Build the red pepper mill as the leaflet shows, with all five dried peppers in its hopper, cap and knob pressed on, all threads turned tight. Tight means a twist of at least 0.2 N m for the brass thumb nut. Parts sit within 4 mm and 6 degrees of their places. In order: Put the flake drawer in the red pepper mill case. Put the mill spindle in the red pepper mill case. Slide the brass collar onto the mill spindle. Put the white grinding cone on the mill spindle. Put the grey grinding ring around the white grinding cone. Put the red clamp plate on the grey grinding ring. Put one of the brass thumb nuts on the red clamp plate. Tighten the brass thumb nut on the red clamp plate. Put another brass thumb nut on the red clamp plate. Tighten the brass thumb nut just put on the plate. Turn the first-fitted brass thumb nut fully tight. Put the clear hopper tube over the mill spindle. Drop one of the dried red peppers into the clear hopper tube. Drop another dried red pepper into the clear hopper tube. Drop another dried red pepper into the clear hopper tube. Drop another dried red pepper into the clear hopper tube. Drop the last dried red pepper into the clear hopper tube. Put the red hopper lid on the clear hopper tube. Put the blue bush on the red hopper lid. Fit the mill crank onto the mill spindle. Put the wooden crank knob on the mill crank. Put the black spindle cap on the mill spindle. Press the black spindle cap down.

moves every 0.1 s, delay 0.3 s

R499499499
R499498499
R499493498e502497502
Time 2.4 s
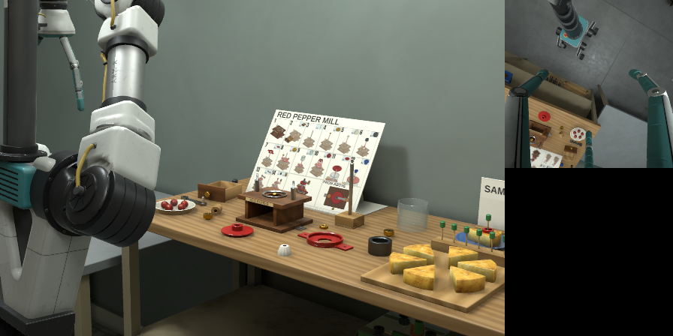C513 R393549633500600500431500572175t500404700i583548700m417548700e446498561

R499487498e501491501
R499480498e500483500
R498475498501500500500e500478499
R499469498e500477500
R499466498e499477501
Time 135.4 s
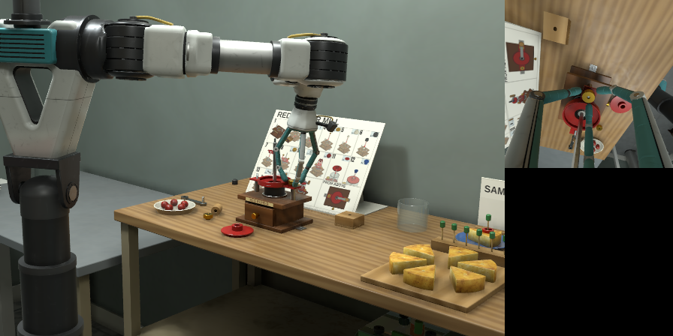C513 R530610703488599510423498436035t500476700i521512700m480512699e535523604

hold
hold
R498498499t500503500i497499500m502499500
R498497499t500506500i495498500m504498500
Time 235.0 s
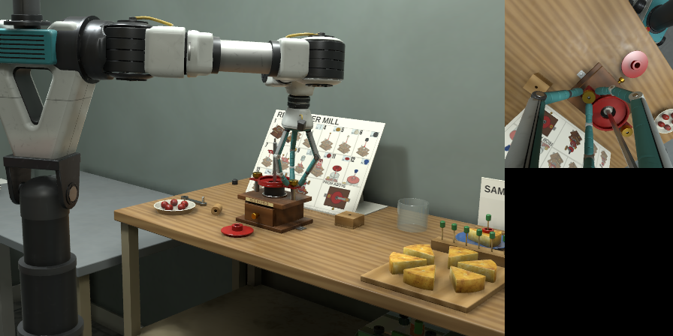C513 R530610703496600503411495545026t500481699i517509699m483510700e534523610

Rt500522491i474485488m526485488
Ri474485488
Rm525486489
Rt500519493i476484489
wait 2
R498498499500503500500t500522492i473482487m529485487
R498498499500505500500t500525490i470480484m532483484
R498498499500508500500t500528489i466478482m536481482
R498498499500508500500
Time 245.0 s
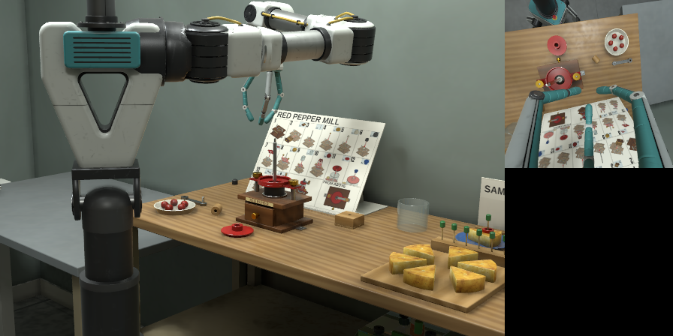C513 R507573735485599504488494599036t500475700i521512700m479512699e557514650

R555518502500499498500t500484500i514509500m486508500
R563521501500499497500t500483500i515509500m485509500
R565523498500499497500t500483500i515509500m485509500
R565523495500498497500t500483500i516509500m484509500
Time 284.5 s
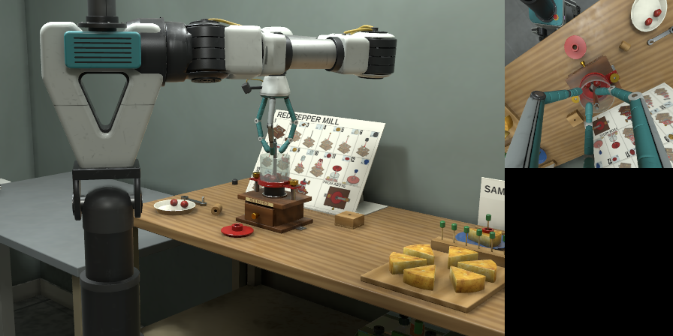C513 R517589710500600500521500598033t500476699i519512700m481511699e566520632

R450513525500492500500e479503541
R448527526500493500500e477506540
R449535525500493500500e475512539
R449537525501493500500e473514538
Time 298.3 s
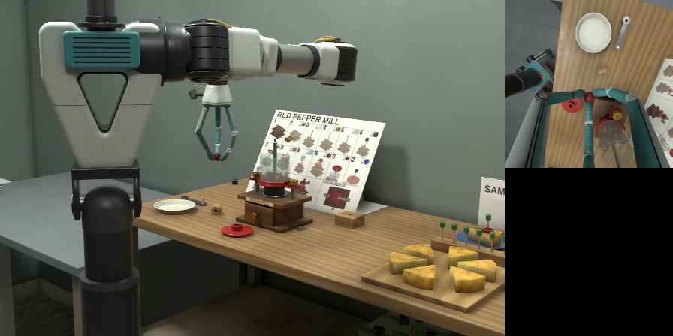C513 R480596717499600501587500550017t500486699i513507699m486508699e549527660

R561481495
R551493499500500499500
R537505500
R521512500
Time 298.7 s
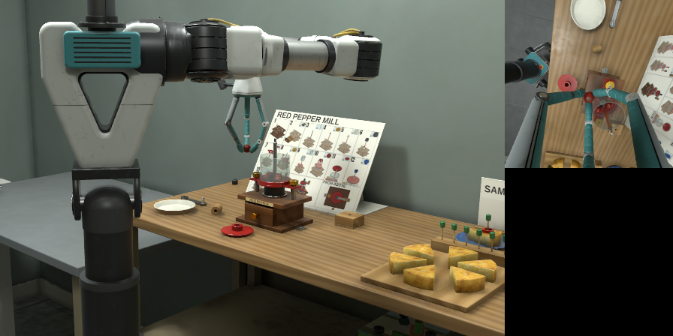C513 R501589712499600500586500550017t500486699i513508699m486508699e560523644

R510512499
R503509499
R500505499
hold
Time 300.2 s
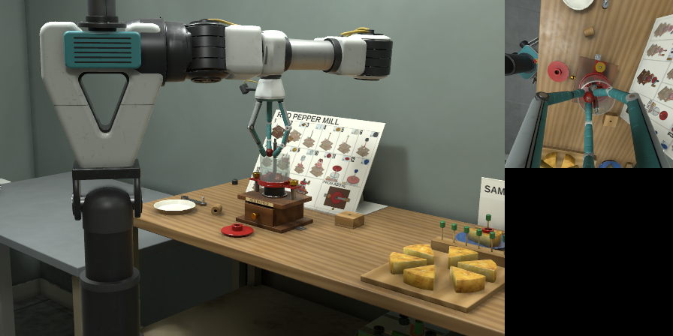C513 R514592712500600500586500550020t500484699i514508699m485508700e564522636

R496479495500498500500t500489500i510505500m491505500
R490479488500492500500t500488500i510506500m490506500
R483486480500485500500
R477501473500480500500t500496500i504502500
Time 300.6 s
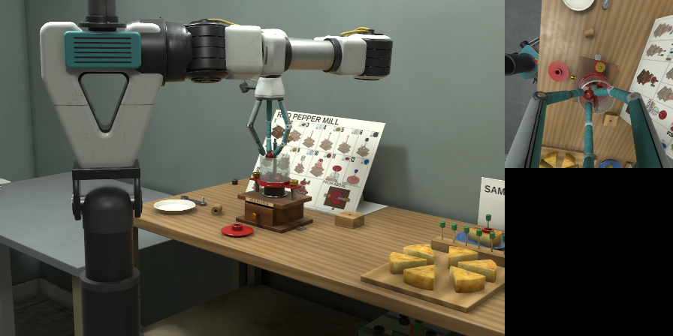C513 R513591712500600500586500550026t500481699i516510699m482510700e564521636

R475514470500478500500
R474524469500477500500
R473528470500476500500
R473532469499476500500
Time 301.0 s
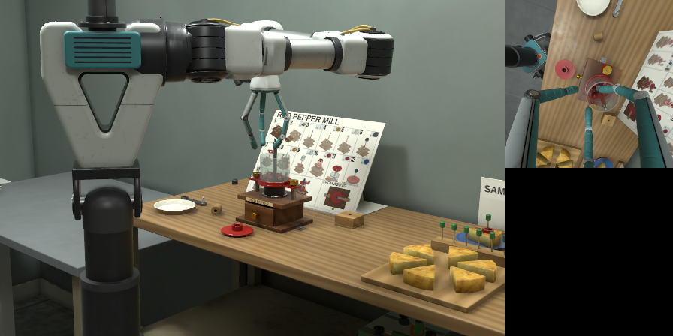C513 R509586707500600501579500561049t500469699i526516699m473516700e565520634

R474537470499477500500
R475545472500479500500
R478552475500481500500
R484558481500486501500e498509504
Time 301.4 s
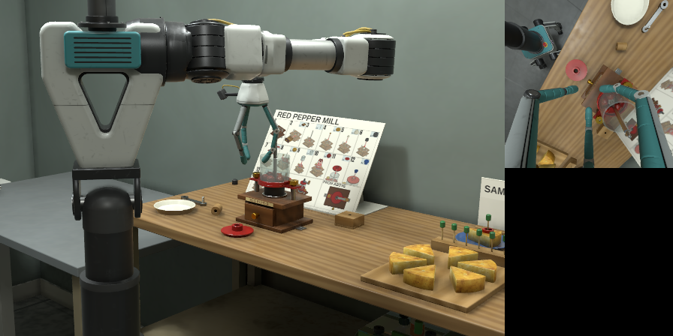C513 R501595698500600500560499580050t500469699i527516699m472516700e565522633

R489559487500491501500
R494553492
R497543495500498500500
R499529497
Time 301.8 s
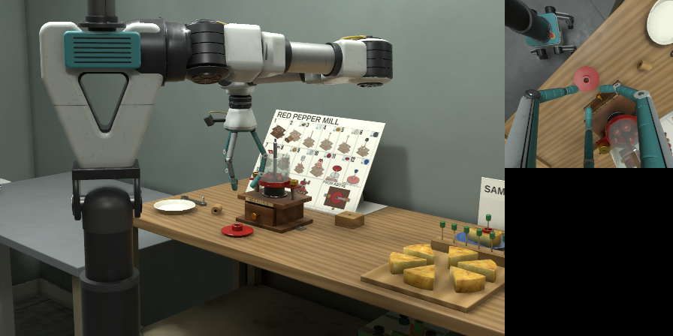C513 R494612690501600500540500592050t500469699i527516699m472516700e564525634

R499518499
R499510499
hold
R499501499501500500500
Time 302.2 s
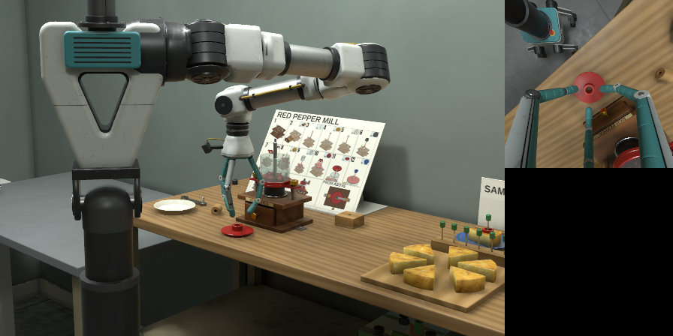C513 R492628688500600499537500593050t500469699i527516699m472516700e563529637

hold
hold
hold
R499506499t500502500i498499500m503498500
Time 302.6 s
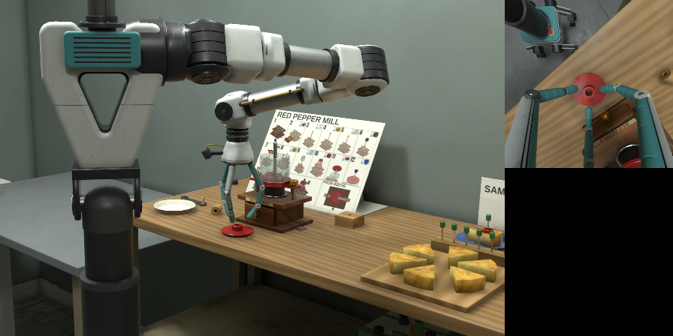C513 R492631688500600500537500593050t500469699i527516699m472516700e563530637

R499513499i496498500m505498499
R499517499t500507499i491495498m510494498
R500515499t500501500i499500500m501499500
R499511499m498501500
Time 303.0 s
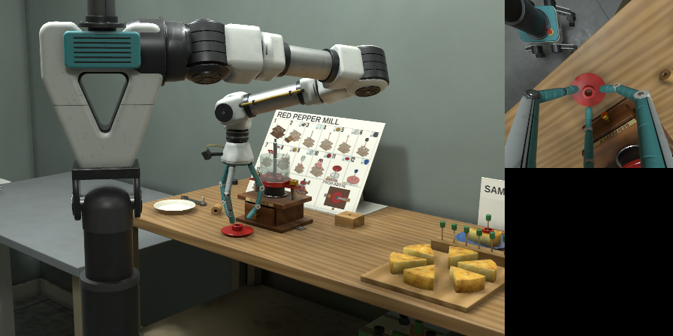C513 R492632688500600500536500593048t500470699i527515699m474515700e563530637

R499508498t500498501i504502501m496503501
hold
hold
hold
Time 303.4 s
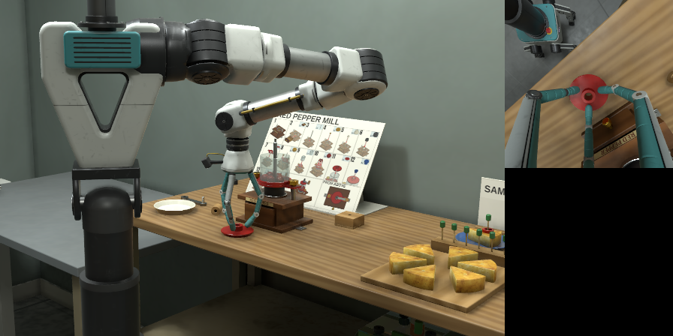C513 R492637688500600500537500593043t500472699i524514699m477513699e562532638

Rt500503500i498499500m502498500
Rt500509500i493496500m507496500
Rt500512500i490494500m510494500
Rt500511500i490494500m510494500
Rt500504499i495497499m505497499
Rt500509496i489494495m512493495
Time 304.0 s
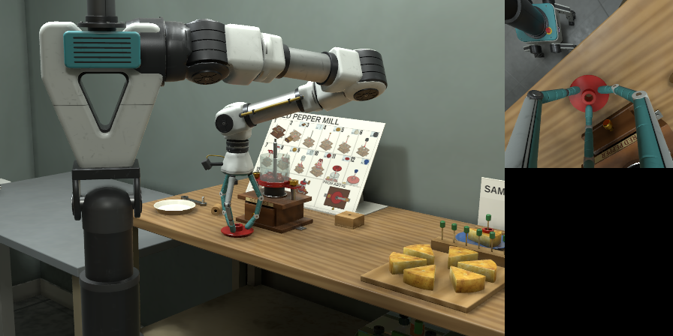C513 R492638688500600500537500593038t500475700i522513699m478513699e562532639

Rt500515493i482490491m520488491
Rt500516494i481490492
R499497499
R499486499
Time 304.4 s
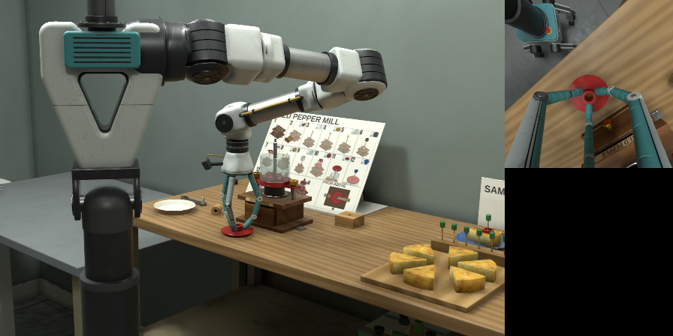C513 R492638688500600500537500593025t500481699i516509699m483510700e562532639

R499471499i482489493
R499453499
R499440499
R499433502500498500500
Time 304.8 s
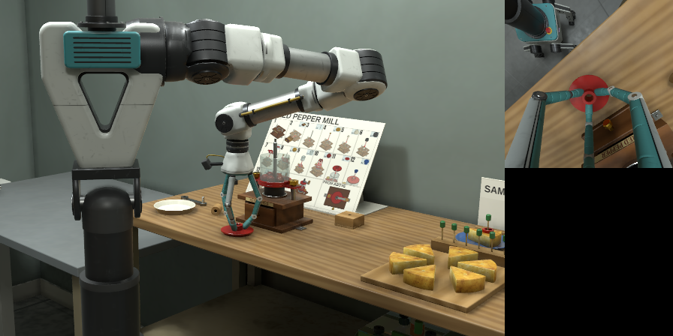C513 R492637688500600500537500593023t500482698i516509698m484509699e562532638

R499431507499496500500
R499432516499493500500
R499435525499490500500
R500440535500486500500
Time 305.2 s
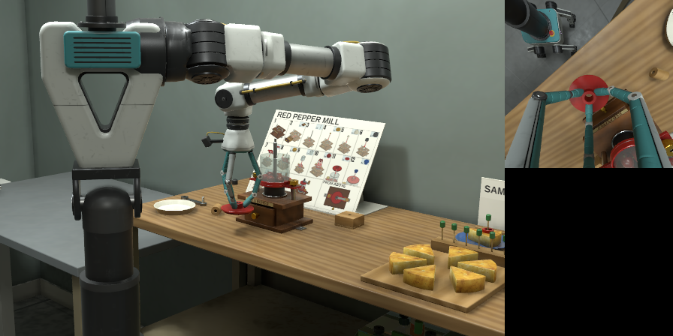C513 R492620689500600501536499593023t500482698i516509698m484510699e564527635

R501445541500483500500e490490523
R507449543500480500500
R515450541500478499500
R526451534500476499500
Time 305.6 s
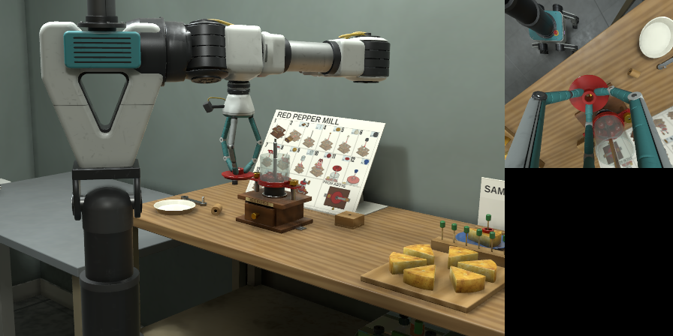C513 R493599696500600500526500596023t500482698i516509698m484510699e563523638

R536452526500476500500
R546456516500476500500
R551464507501477500500
R545483501501482499500
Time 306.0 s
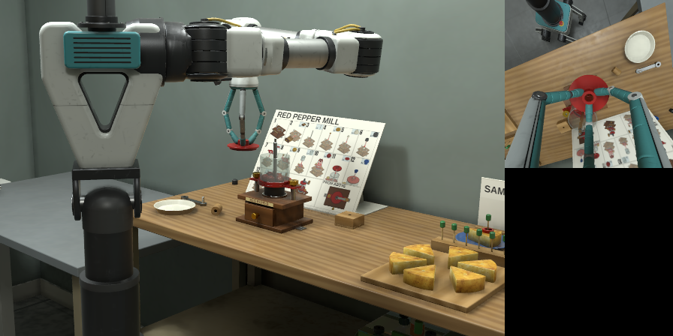C513 R497582710500600500502500600023t500482698i516509698m484510699e560520644

R534502499500487499500
R519512499500492499500
R508513499
R502509499
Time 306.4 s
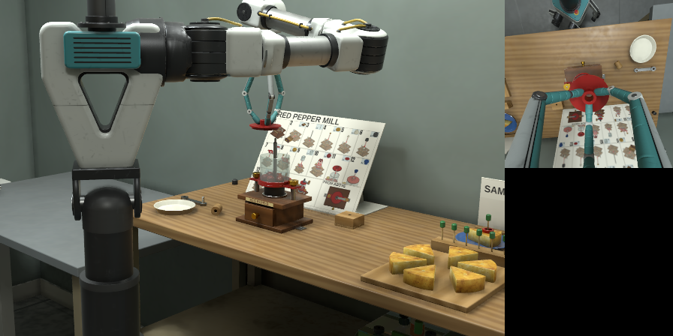C513 R513571715499600500477500597023t500482698i516509698m484510699e562518640

R499504498
Rt500514496i482490493m519487492
hold
hold
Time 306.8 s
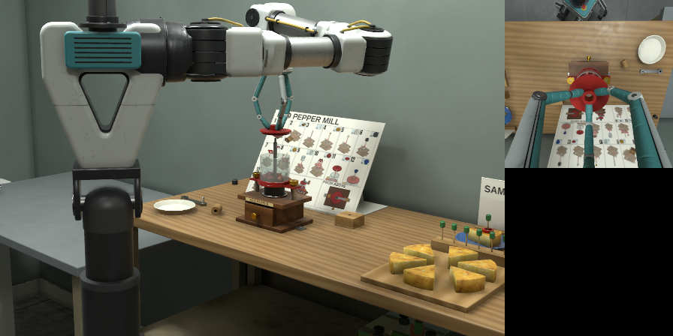C513 R518575715500600500470500595023t500482698i516509698m484510699e564518637

hold
R499501499501500500500
R500505499
R500511499501500501500
R499517498
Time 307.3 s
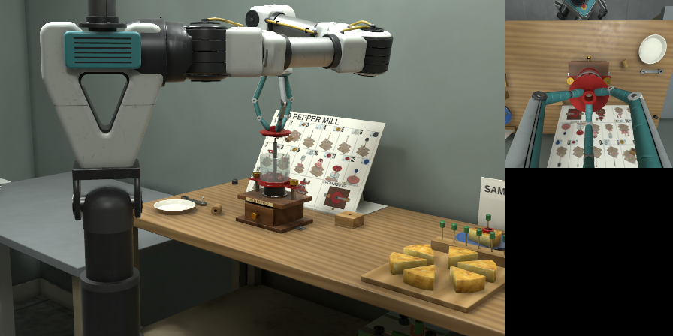C513 R518576715500600500470500595023t500482698i516509698m484509699e564518637

R499524498
R499529498
R499528499
R499523499
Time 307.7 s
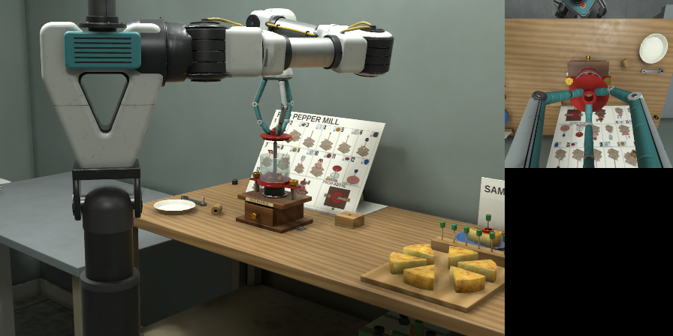C513 R518579715499600501470499595023t500482698i516509698m484509699e564519636

R499516499
R499511498
R499506498
hold
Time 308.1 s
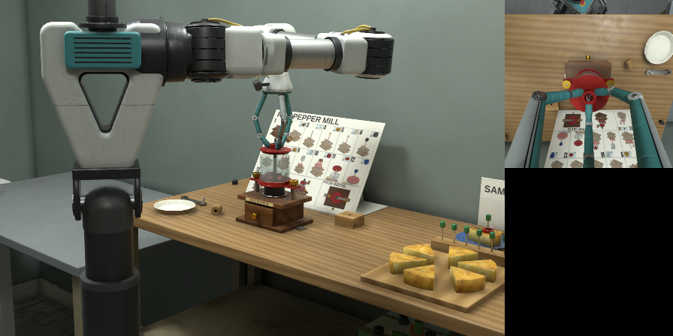C513 R518589715499600501470499595023t500482698i516509698m484509699e565520635

hold
hold
Rt500507498i491495497m510494496
R499499499t500500501i500500501m500500501
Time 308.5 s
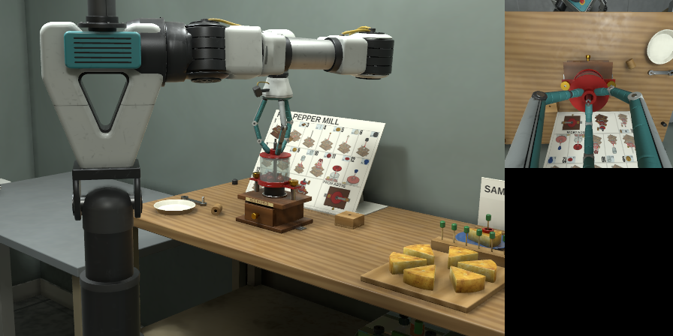C513 R518592715499600501470499595023t500482698i516509698m484509699e565521634

Rt500499500i501500500m499500500
R499497499t500498500i501501500m499501500
R499488499t500498499i501501499m498501499
R499476498t500498500i502501500m498501500
R499468498t500496500i504502500m496502500
R498467498t500496501m496502501
R498476499t500496501
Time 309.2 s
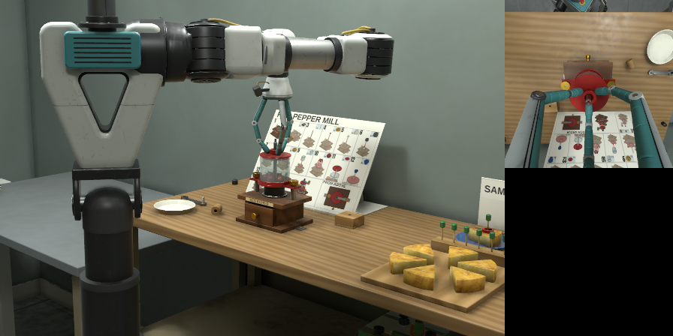C513 R518591715499600501470499595028t500479699i518510699m482510699e565521635

hold
Rm499501500
Ri501501501
hold
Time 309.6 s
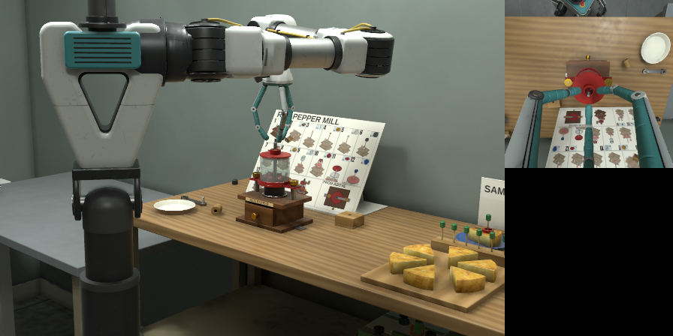C513 R518581715499600501470498595037t500475699i522512699m478512699e564520635

hold
B503502501
B513509505
R498499499 B525518511
B535526515
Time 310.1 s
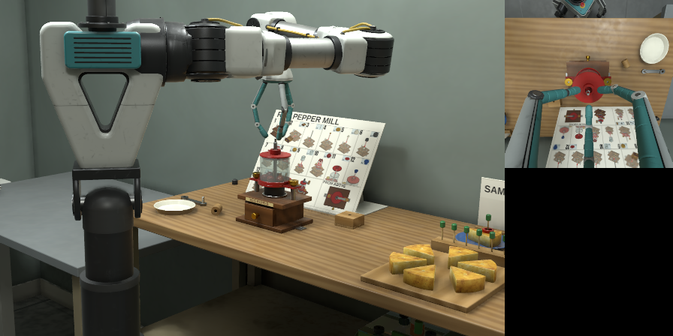C513 R518580715499600501470499595040t500474700i523513700m477513699e564519635

B541531518
B543532518
B540529517
B531522513
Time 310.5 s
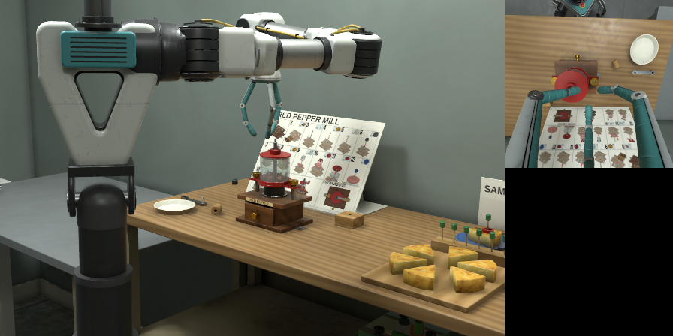C513 R507581726499600501467498594040t500474700i523513700m477513699e554519648

B519512508
B509504504
B510504505
B521511509
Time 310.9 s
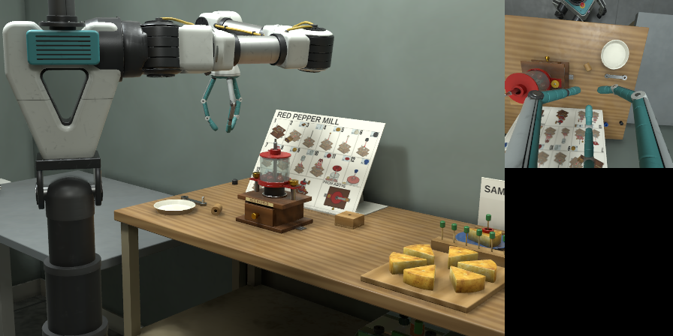C513 R480580743500600501462499593040t500474700i523513700m477513699e534519668

B535520514
B544527517
B547529518
B544526517
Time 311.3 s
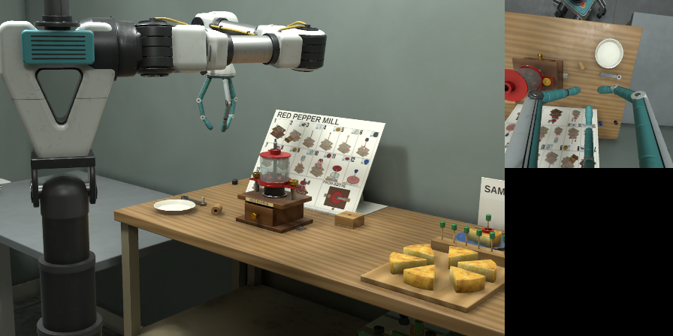C513 R477581749498600501461498592040t500474700i523513700m477513699e529519675

B536520515
B524512510
B510504504
hold
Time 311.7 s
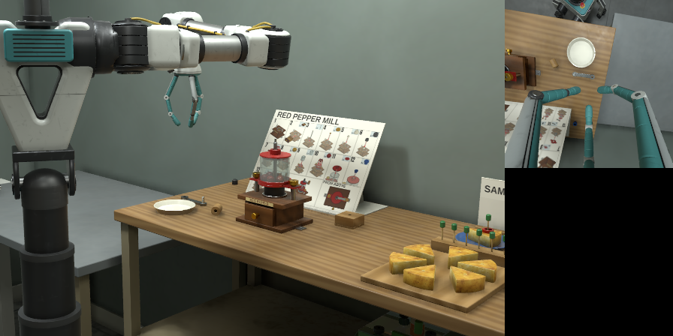C513 R449580769499600501456499590040t500474700i523513700m477513699e508519698

hold
hold
hold
R494497499
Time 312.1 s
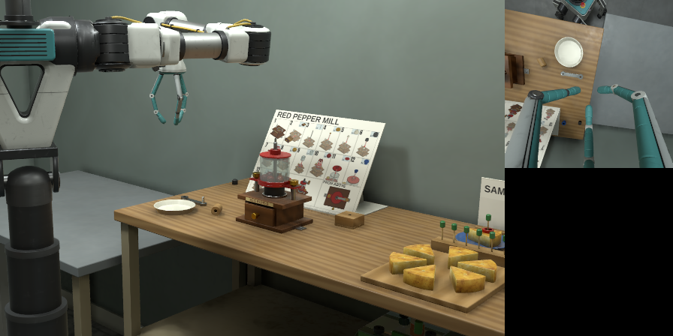C513 R442580775499600501454499589040t500474700i523513700m477513699e502519704

hold
hold
hold
hold
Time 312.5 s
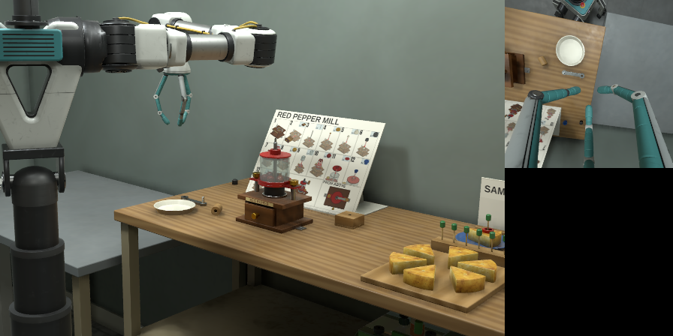C513 R443581775499600501454499589040t500474700i523513700m477513699e502519704

hold
hold
hold
R500503510500502500500
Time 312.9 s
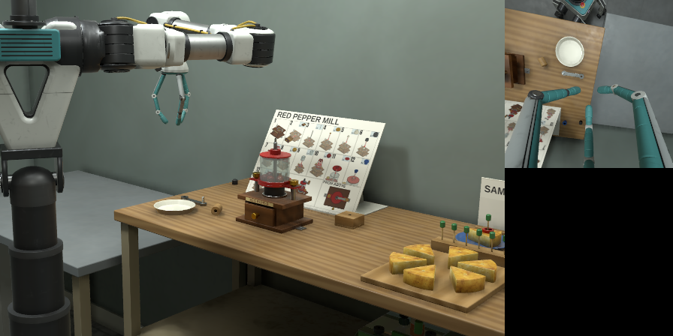C513 R442580775499600501454499589040t500474700i523513700m477513699e501519704

R501508523500505499500
R503515539499508498500
R506521550499510498500
R510525556500512497500
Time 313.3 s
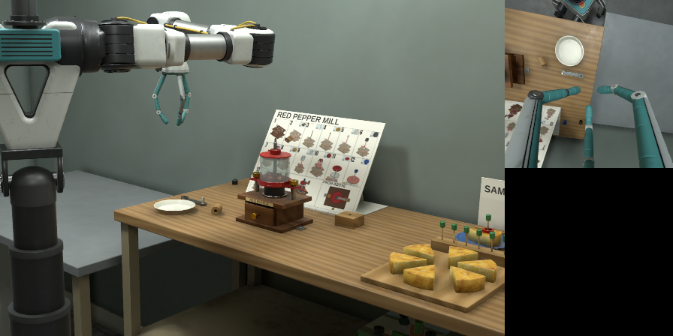C513 R443581776499600501455499589040t500474700i523513700m477513699e501520705

R515527557500514497500
R520529554500515496500
R525531551500516496500
R531533546501517496500
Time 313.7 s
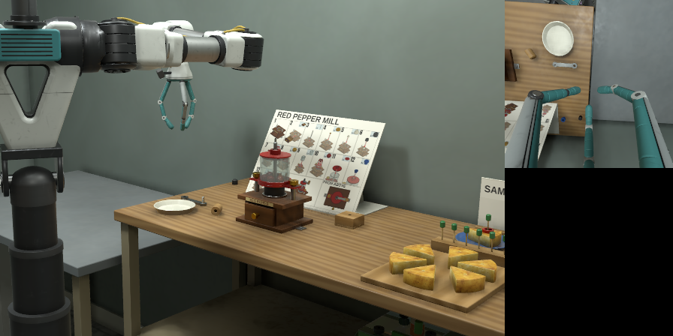C513 R445588793501600499466501594040t500474700i523513700m477513699e494523714

R537534541501517496500e473511521
R544534533501517496500e476509518
R549533525501517496500
R553532516501517495500
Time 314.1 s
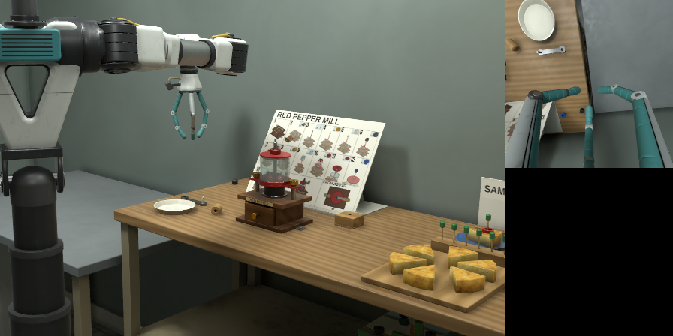C513 R454599811505600497484504599040t500474700i523513700m477513699e484527724

R556532508501517495500
R558531501501516496500
R559529494501515496500
R559526489502514496500
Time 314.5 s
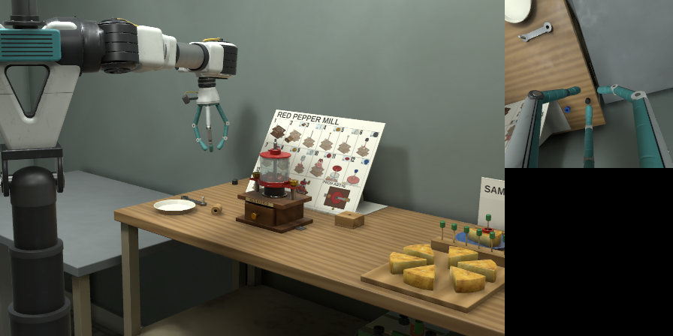C513 R471611819508600496504504600040t500474700i523513700m477513699e477530730

R557525485502513496500
R548522484501510497500
R536519486501507497500
R521515490501504498500
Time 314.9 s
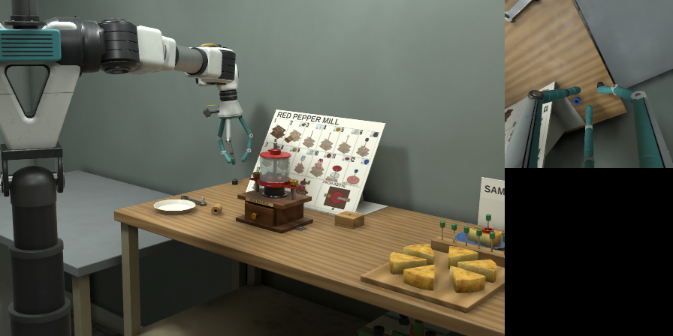C513 R491621818511599495521503598040t500474700i523513700m477513699e475534730

R510511493
R503507495
R500504497500501500500
R498501497
